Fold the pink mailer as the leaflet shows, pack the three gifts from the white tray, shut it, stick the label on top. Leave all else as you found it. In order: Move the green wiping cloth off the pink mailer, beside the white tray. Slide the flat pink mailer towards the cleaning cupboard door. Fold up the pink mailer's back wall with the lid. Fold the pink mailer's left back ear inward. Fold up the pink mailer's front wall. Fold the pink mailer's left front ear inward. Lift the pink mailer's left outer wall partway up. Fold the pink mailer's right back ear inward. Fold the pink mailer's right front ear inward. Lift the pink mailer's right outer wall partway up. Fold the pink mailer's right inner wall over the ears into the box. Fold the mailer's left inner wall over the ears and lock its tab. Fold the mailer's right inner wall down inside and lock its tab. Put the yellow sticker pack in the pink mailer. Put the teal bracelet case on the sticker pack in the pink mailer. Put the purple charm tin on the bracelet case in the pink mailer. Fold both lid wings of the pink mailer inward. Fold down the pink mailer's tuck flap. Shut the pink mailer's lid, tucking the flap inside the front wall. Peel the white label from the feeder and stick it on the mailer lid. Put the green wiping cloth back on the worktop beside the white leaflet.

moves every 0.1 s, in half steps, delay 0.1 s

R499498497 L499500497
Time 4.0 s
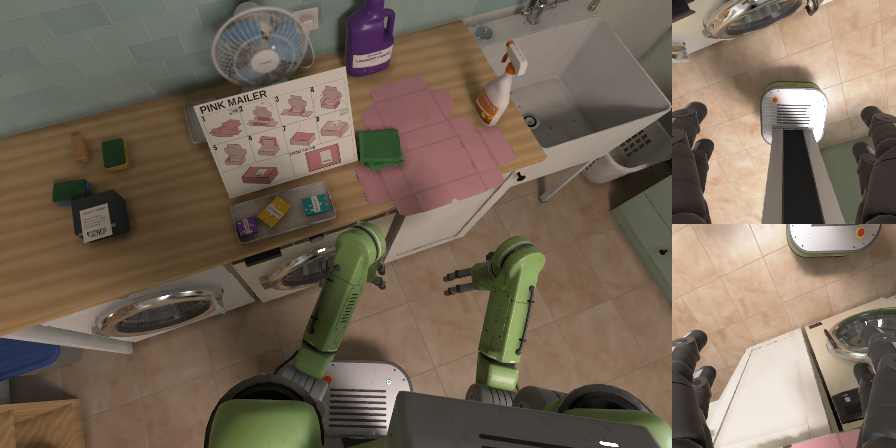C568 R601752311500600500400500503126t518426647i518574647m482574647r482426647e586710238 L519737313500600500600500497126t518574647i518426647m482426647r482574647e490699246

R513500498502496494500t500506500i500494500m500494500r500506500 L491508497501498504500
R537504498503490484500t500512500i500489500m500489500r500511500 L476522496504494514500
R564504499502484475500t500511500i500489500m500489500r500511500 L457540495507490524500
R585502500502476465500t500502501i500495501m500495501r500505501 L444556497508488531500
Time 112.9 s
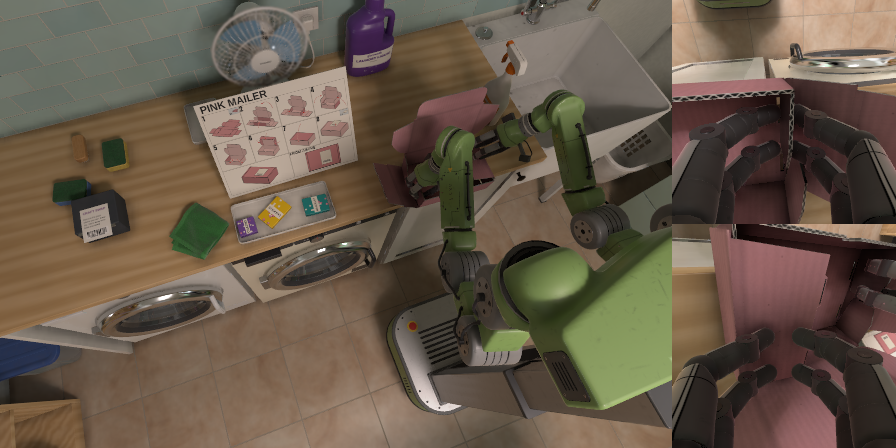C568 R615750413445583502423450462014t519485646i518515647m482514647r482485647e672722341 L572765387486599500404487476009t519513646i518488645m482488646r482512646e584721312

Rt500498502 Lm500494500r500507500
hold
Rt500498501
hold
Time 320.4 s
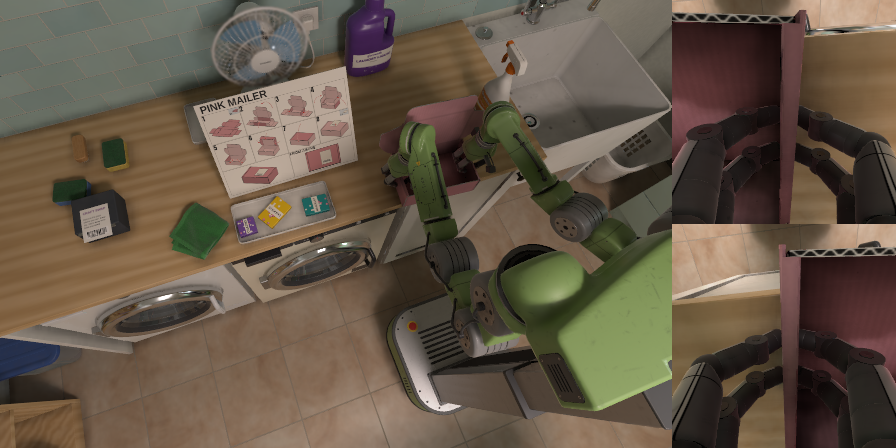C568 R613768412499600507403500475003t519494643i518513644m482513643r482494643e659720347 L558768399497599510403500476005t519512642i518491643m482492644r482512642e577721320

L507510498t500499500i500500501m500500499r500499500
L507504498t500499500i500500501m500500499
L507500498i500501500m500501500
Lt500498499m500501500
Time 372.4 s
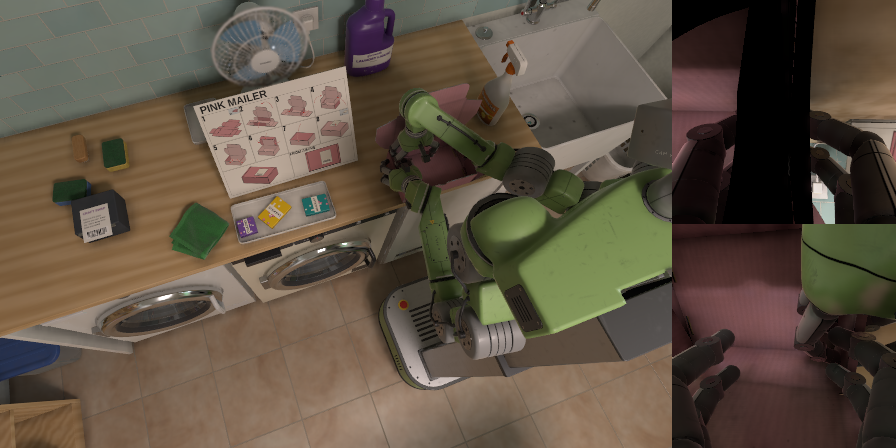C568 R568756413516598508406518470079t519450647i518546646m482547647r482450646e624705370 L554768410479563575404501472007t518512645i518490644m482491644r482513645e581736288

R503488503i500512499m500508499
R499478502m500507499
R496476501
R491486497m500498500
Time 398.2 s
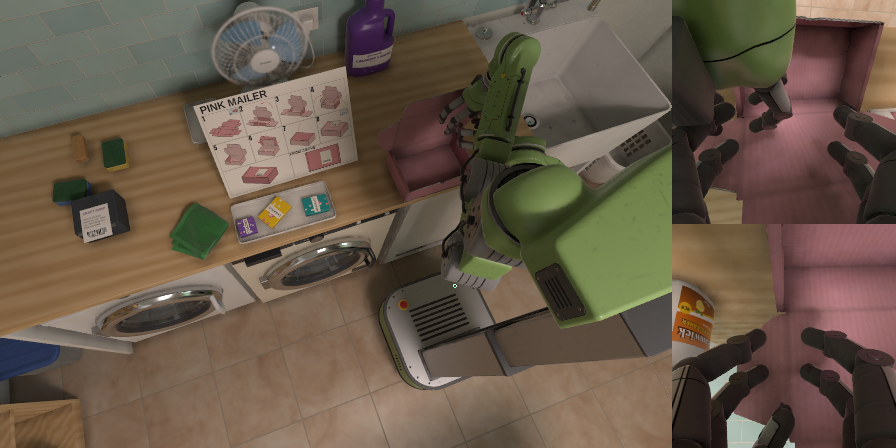C568 R607742425475565572406500467029t518478646i518523647m482522647r482477646e683716334 L596727421481598498407481467084t518550647i518450647m482450646r482550647e588683350

hold
B496506500
B488518500
B480531500
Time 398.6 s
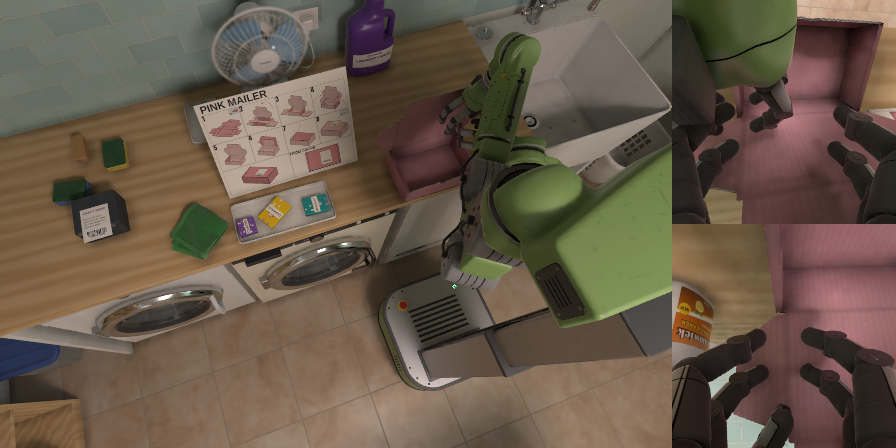C568 R607742425474565571406499467029t518478646i518523647m482522647r482477646e682716333 L596727421480598498407481468084t518550647i518450647m482450646r482550647e588683349

B474541501
B470545501
B470545500
B474539500
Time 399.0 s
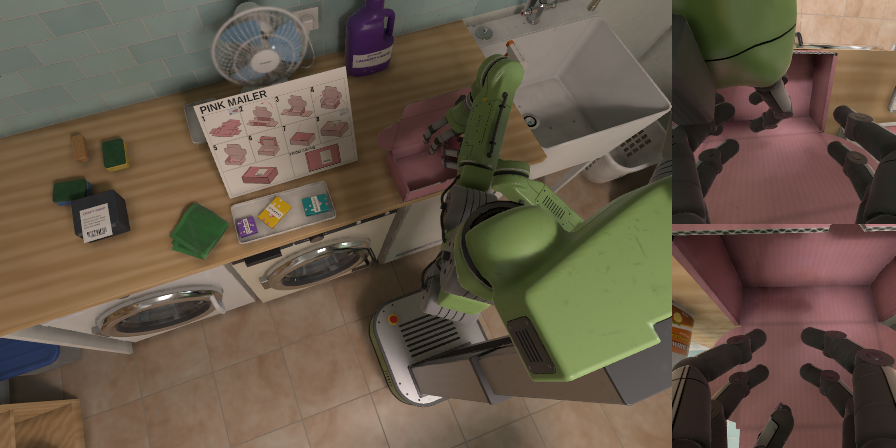C568 R592741406475565572406500466029t518478646i518523647m482522647r482477646e671716318 L582727402481598498407481467084t518550647i518450647m482450646r482550647e576683333

B481529500
B490516500
hold
hold
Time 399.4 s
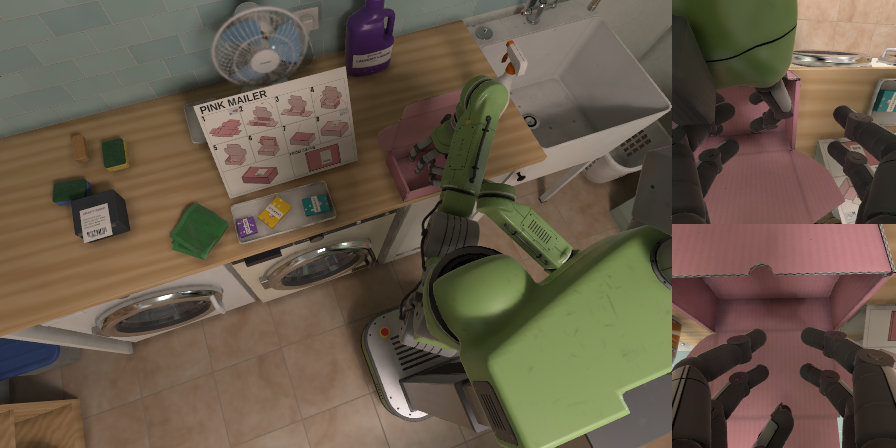C568 R584741395475565572406500467029t518478646i518523647m482522647r482477646e661716305 L574726391481598499407482467084t518550647i518450647m482450646r482550647e566683321

hold
hold
hold
hold
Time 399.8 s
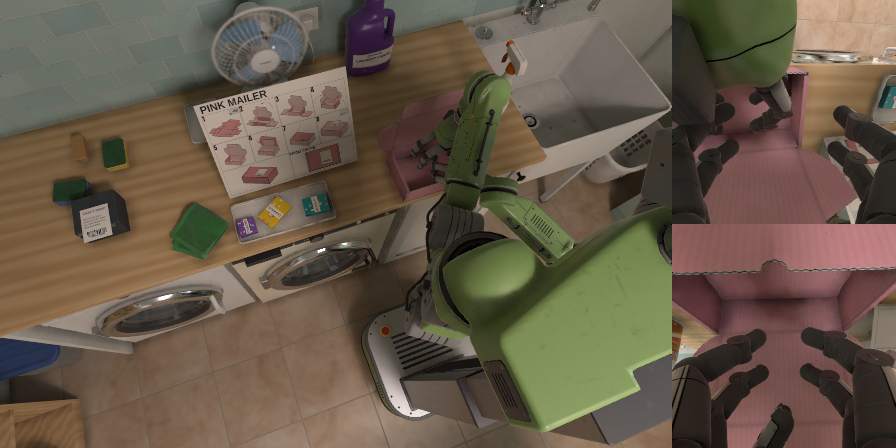C568 R586742398474565571406500467029t518478646i518523647m482522647r482477646e661716306 L576727394481598498407481467084t518550647i518450647m482450646r482550647e567683322

hold
hold
hold
hold
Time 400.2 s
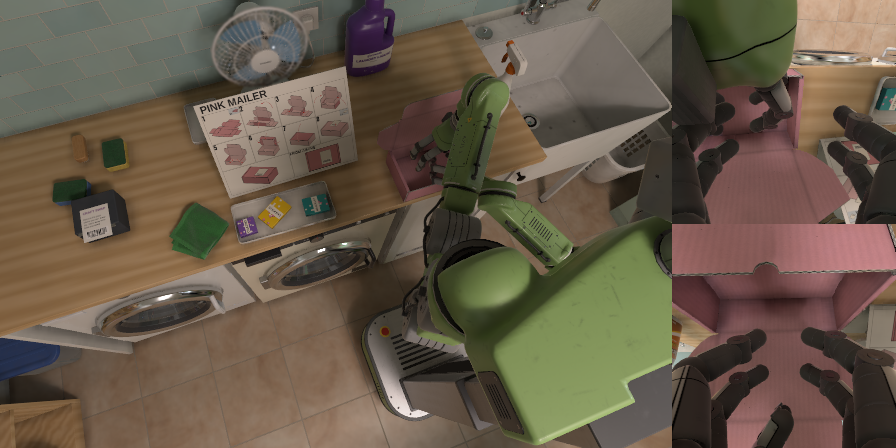C568 R585742396475565572406500467029t518478646i518523647m482522647r482477646e661716305 L574727392481598498407481467084t518550647i518450647m482450646r482550647e566683321

R509510482t500494500i500505500m500506500r500495500 L500496500t500505500i500495500m500495500r500505500
R518518466498500499500 L494492500t500508500i500492500m500492500r500508500
R538514477491500497500 L478492496
R555504500481500493500i500502500r500498500 L460494492
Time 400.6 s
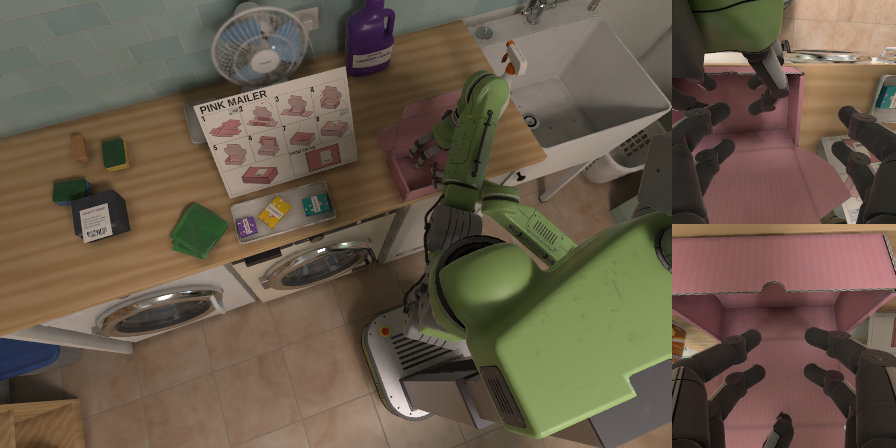C568 R588745393475566570406500466038t518473646i518526647m482527647r482474647e664715303 L574726393481598498407481467096t518556647i518444647m482445647r482555647e566682322

R565496521474500491500 L451500489501496498500m500498500
R570488537470500487500 L446506485503490497500
R571486546469500487500 L428510481503486497500e470524477
R569486552468502489500 L413512476504484495500e466534477
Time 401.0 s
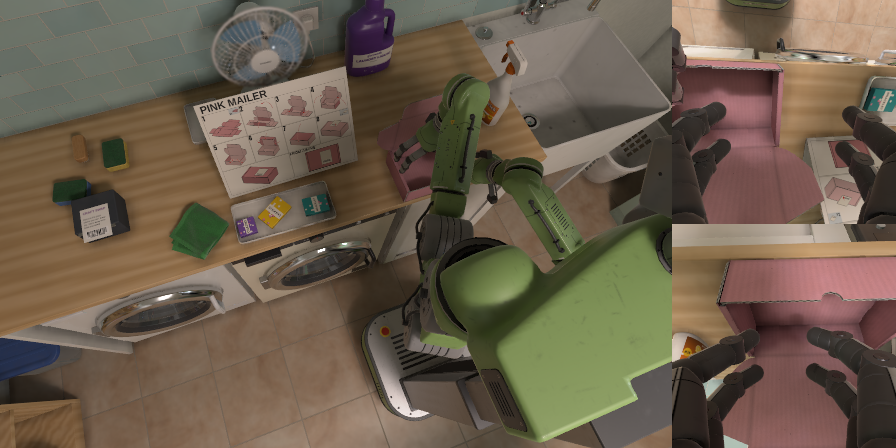C568 R603744399480581556406500466039t518472646i518528647m482528647r482472647e659713301 L563727391483598499409483463100t518558647i518442647m482442647r482557647e562684319

R567484557468502489500 L406514473502482494500
R565484561469500487500 L402514470502482494500
R564484565469500487500 L404514472503484497500
R566484566469502487500 L405516475503484497500
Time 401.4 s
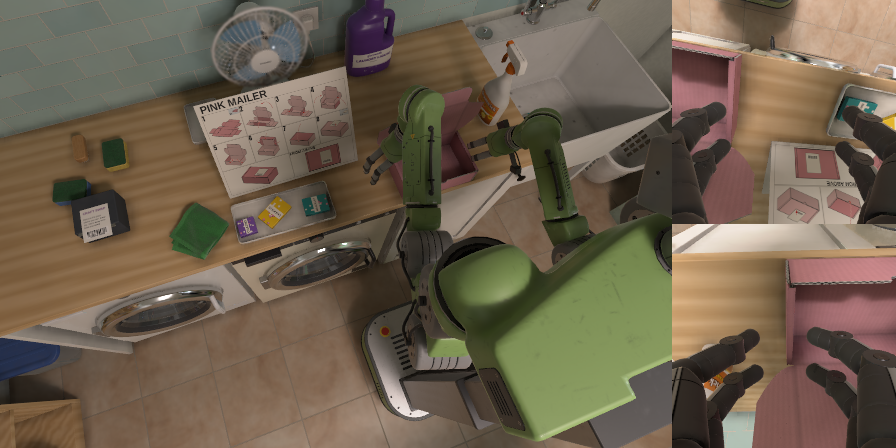C568 R618742411487593534406499466040t518472646i518528647m482528647r482472647e648709317 L542730385488599499414489451100t518558647i518442647m482442647r482558647e555690313

R563486562470500487500 L404516477501486496500
R558488557472500490500 L404516477501486496500
R546490544477502492500 L404518477501486498500
R531492528486500493500 L404518477501486498500
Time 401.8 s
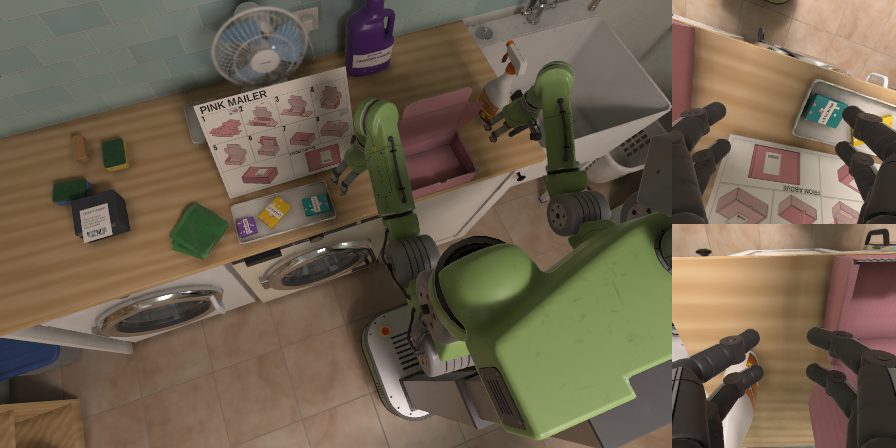C568 R631739424494599513406499467040t518472646i518528647m482528647r482472647e645700341 L521734381491600499419492441100t518558647i518442647m482442647r482558647e548693310

R515496512 L405516475501486496500
R504498499499500497500 L403514474503486497500
L403516474503486497500
L403516474501486496500
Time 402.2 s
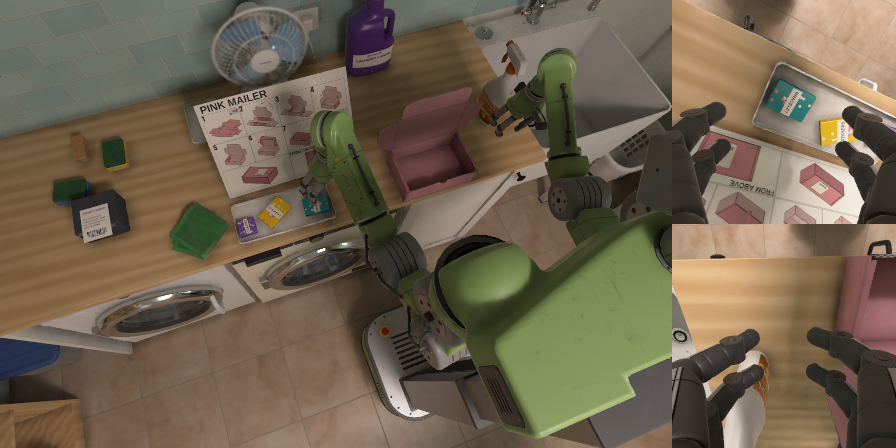C568 R634738427497600508406500466040t518472646i518528647m482528647r482472647e645696348 L500738376495600500426496433100t518558647i518442647m482442647r482558647e540695311

L404516477501486498500
R500500500 L405516479501486498500
L407516480501486498500
L416514481501488498500
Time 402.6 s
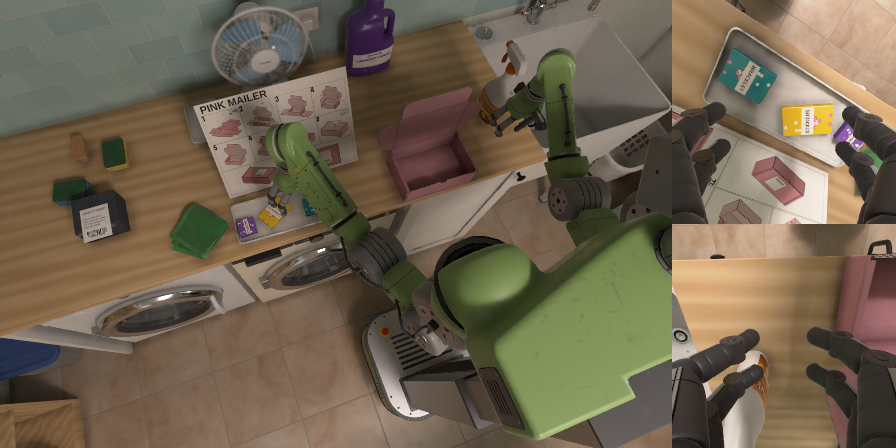C568 R634738427497600508406500466040t518472646i518528647m482528647r482472647e645696348 L478742372498600499433498425100t518558647i518442647m482442647r482558647e530695313

Re499498502 L434510483503490499500e458504511
L456506487502494501500
L479502493
hold
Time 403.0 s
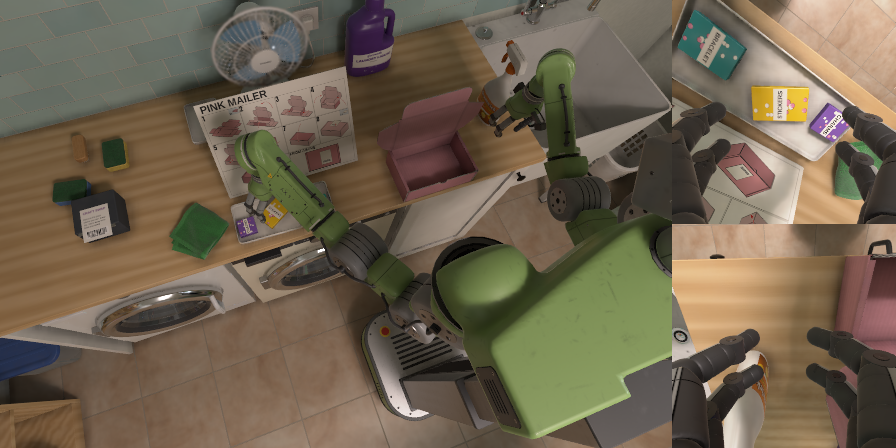C568 R634738427497600508406500467040t518472646i518528647m482528647r482472647e645696348 L465744369500600500438500421100t518558647i518442647m482442647r482558647e520695315

L503496499
hold
hold
hold
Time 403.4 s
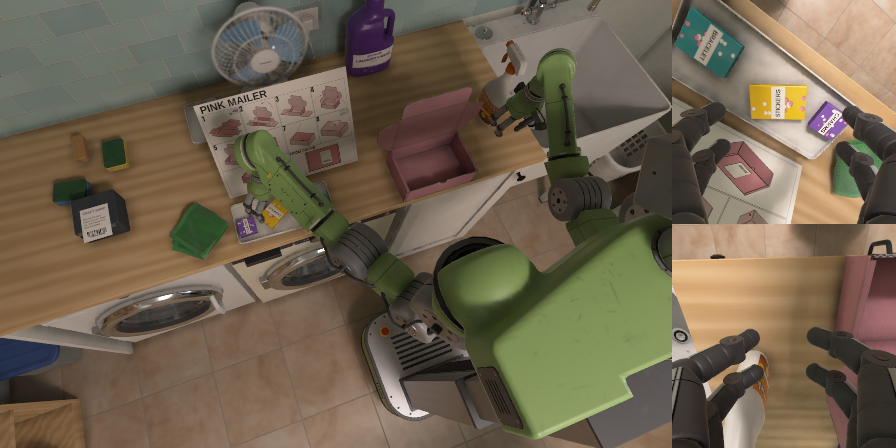C568 R634738427497600508406500467040t518472646i518528647m482528647r482472647e645696348 L465744369499600500438500421100t518558647i518442647m482442647r482558647e520695316

L503498499
R501500496
hold
L503498499
R503498499
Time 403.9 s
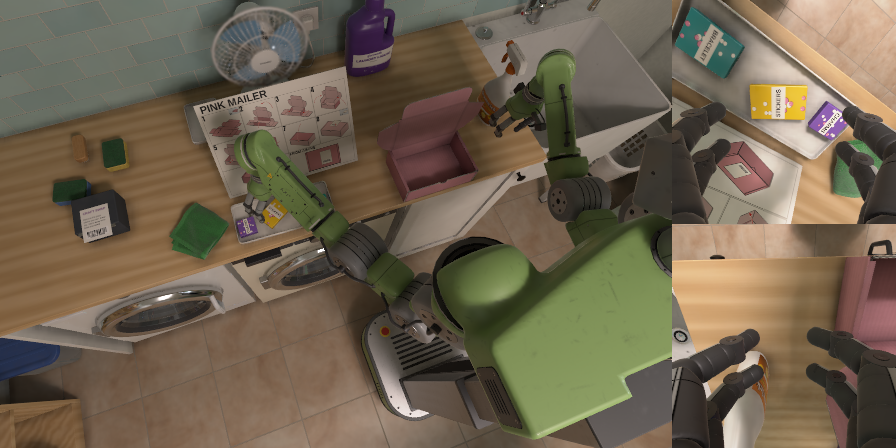C568 R634739427497600508406500467040t518472646i518528647m482528647r482472647e645696348 L465744369499600500438500421100t518558647i518442647m482442647r482558647e520695315

hold
L501500498500504500500t500494500i500504500m500506500r500495500
L500502500500510500500t500488500i500510500m500511500r500489500
L502504501500520500500t500488500i500511500m500512500r500488500
L502506501500528500500i500511500m500505500r500490500
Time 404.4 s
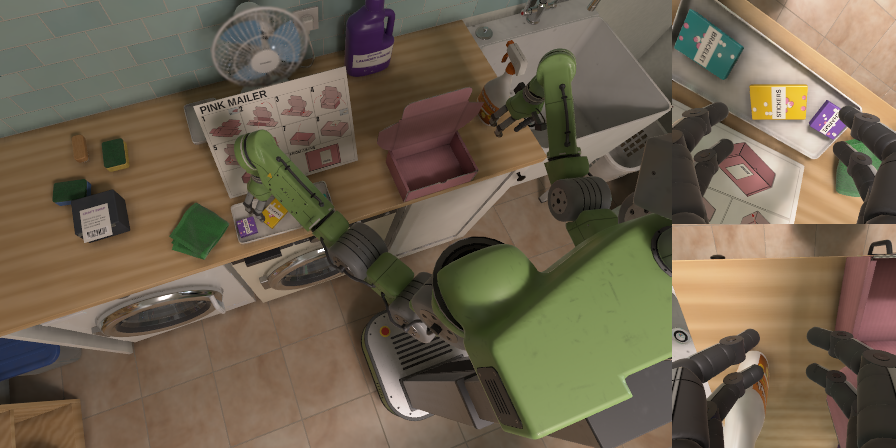C568 R634738427497600508406500467040t518472646i518528647m482528647r482472647e645696348 L465744369499600500435500424090t518552647i518446647m482447647r482553647e520695316

L502506501500532500500i500504500m500505500r500495500
L502506501500534500500t500497500i500504500m500504500r500497500
L502508501500536500500t500504500i500505500m500508500r500494500
L499508502500534500500t500503500i500502500m500502500r500499500
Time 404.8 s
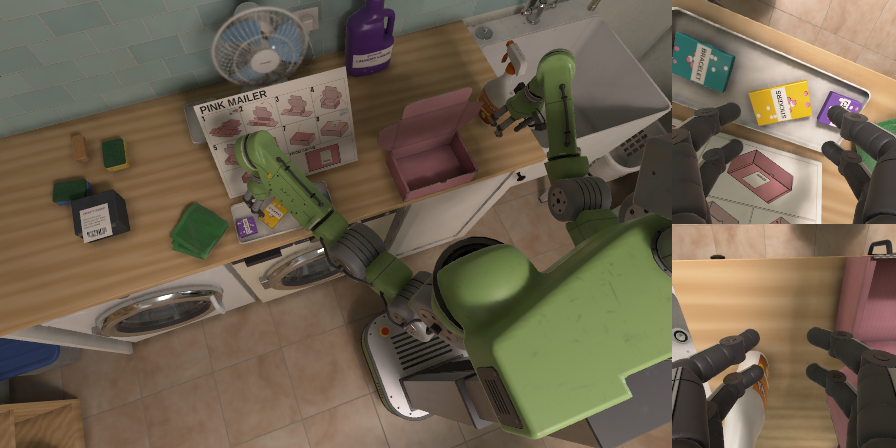C568 R634738427497600508406500467040t518472646i518528647m482528647r482472647e645696348 L465746369500600500419500441073t518544647i518455647m482455646r482544647e520696316

L499508502500534500500t500502500m500501500
L499508502500534500500t500494499i500506499m500506499r500494499
L502508501500534500500t500498500i500499500m500499500r500501500
L502508501500534500500t500498500i500502500m500501500r500498500
